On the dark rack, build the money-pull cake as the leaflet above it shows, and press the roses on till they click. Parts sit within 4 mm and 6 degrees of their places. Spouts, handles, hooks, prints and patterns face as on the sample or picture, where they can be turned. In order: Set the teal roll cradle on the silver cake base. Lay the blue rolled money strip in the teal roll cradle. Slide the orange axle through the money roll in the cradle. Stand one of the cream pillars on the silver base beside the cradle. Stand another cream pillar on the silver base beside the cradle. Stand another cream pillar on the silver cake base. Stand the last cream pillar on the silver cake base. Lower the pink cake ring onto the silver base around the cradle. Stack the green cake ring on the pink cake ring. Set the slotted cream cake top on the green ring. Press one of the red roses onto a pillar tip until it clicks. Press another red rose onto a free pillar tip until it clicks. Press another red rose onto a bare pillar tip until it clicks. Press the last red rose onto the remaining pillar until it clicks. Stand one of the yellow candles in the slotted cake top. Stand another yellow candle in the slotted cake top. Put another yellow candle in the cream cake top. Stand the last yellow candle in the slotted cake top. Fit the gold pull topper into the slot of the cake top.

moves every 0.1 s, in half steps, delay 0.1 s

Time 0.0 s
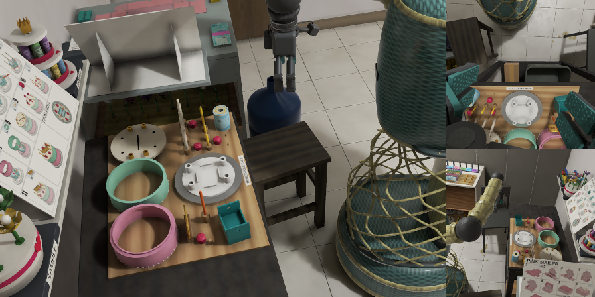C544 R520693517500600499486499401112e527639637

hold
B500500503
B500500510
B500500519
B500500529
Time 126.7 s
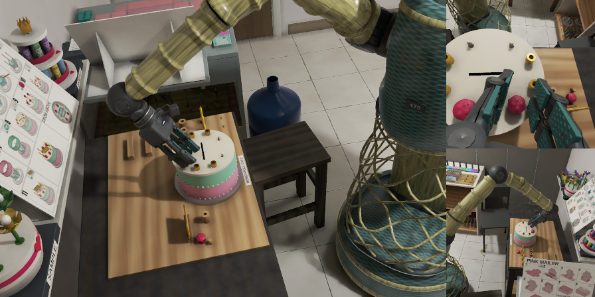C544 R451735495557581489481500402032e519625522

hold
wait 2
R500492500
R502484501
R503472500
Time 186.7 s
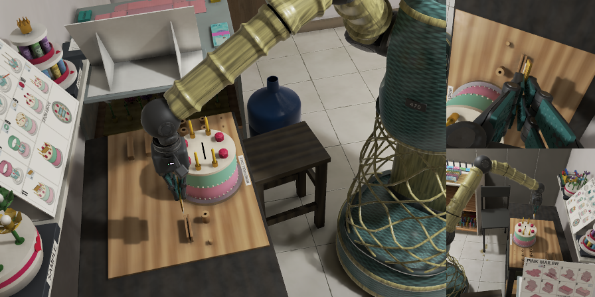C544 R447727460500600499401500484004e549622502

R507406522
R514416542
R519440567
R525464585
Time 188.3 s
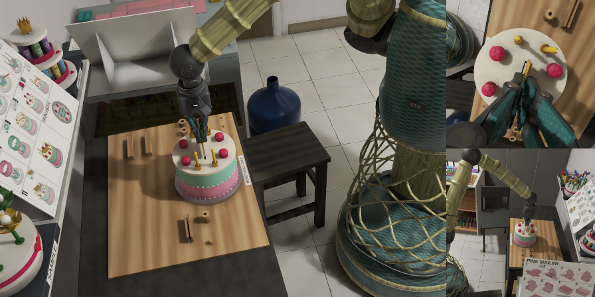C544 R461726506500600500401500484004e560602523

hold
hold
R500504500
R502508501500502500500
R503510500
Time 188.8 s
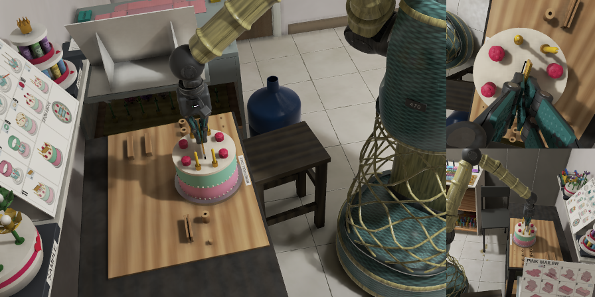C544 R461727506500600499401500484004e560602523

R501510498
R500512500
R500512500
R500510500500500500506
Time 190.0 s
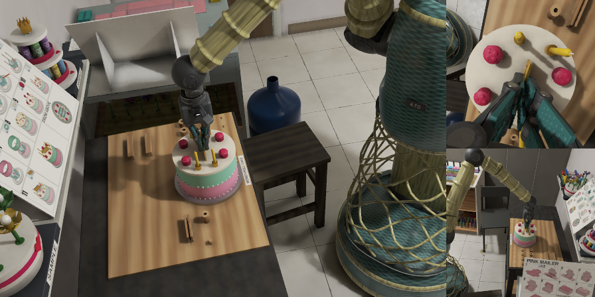C544 R461734506500600499402500482004e556604522

hold
hold
hold
hold
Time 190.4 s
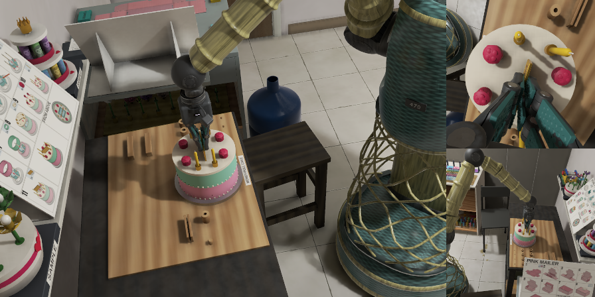C544 R461734506500600500402500482004e556604522

hold
R501500498500500500518
hold
hold
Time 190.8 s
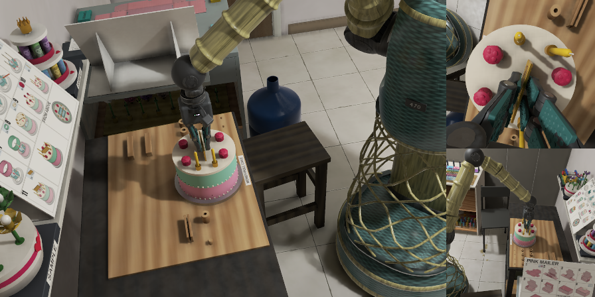C544 R461734505500600499402500482021e556604522

hold
hold
hold
hold
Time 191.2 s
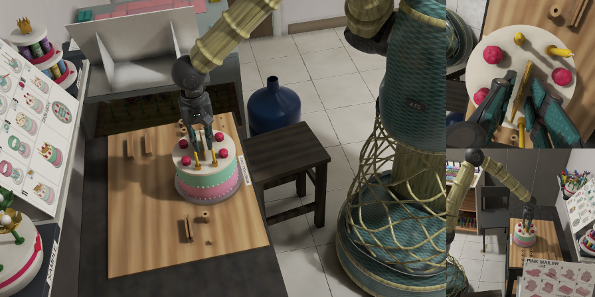C544 R461734505500600499402500482024e556604522

hold
hold
hold
hold
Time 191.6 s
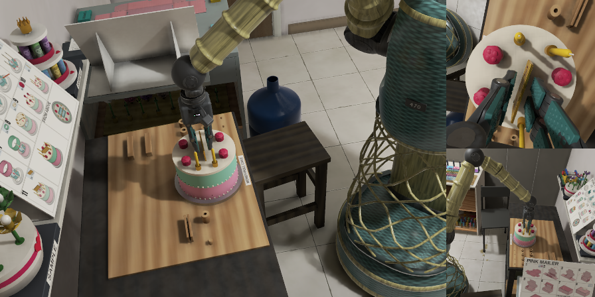C544 R461734505500600499402500482024e556604522

hold
R502492501
R502484501
R500472500
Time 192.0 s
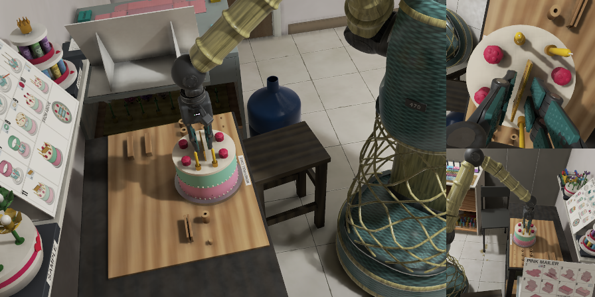C544 R461733506500600500402500482024e556603522

R501458498
R503438500
R510422501500500500540
R527422505500500500540
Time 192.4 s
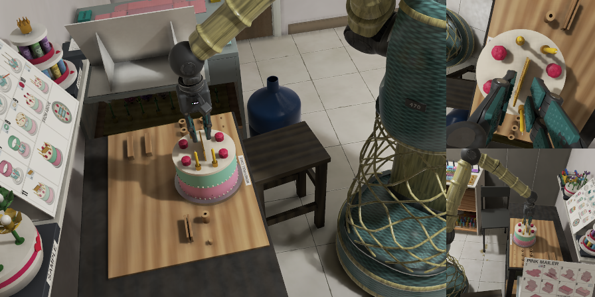C544 R461722506500600499402500482025e561601524

R542434507503500500540
R537456506
R526476504
R511492502
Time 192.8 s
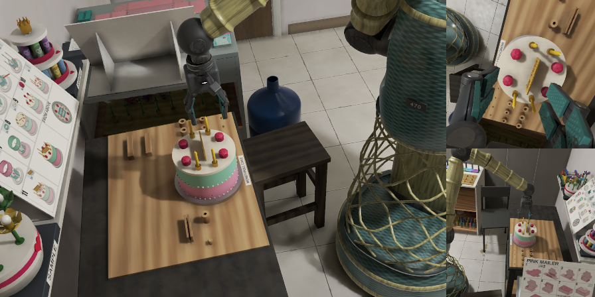C544 R469709507500600500402500482070e573596527

hold
hold
hold
hold
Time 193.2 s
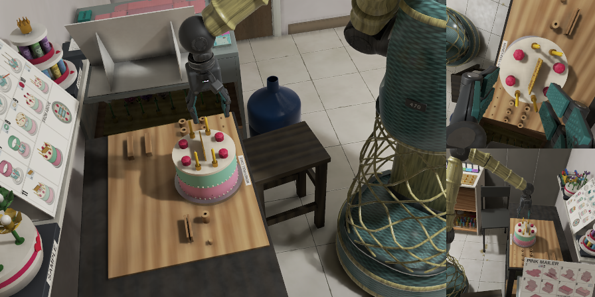C544 R469709507500600501402500482070e575596528

R500498500
hold
hold
hold
hold
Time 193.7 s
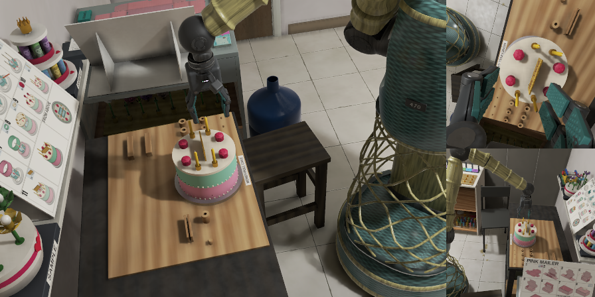C544 R469708507500600501402500482070e575596528

hold
hold
hold
hold
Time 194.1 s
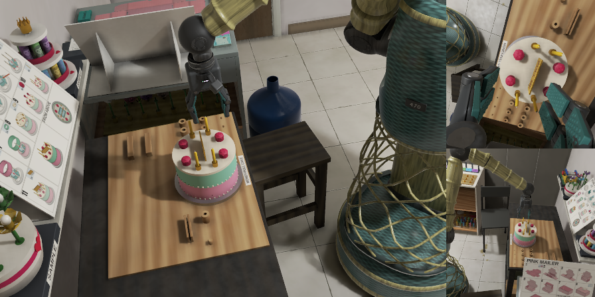C544 R469708507500600501402500482070e575596528

hold
hold
hold
hold
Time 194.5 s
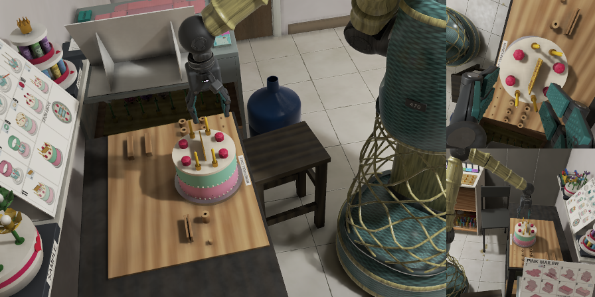C544 R469708507500600501402500482070e575596528

done
